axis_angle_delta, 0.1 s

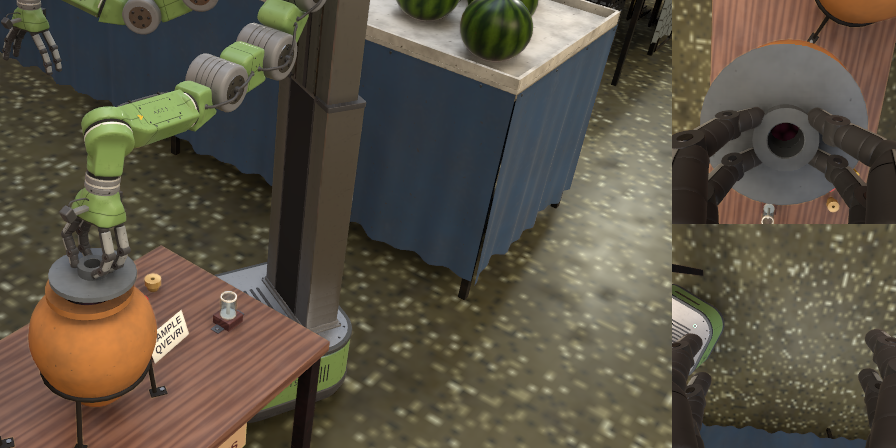R 522 -450 329, 6 4 -100, 56 -83 0, 126, tips 18 -74 147, 18 74 147, -18 74 147, -18 -74 147. L 637 526 373, 19 10 -98, 49 -87 0, 32, tips 19 25 145, 18 -23 145, -18 -23 146, -18 26 146. Base. Camera 937 1761 1344, -45 -69 -56, -87 49 10

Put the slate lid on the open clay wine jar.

right position: 0.0 -0.1 -0.1; rotation: 0.56 0.82 -0.08 0.1
left position: 0.0 -0.1 0.3; rotation: 0.07 -1.00 -0.07 0.1; gripper: 1.8; thumb: -0.1 -3.2 -1.6; index: 0.0 4.6 -2.8; middle: 0.0 4.7 -2.9; ring: 0.0 -5.0 -3.0
base: 0.0 0.0 0.0
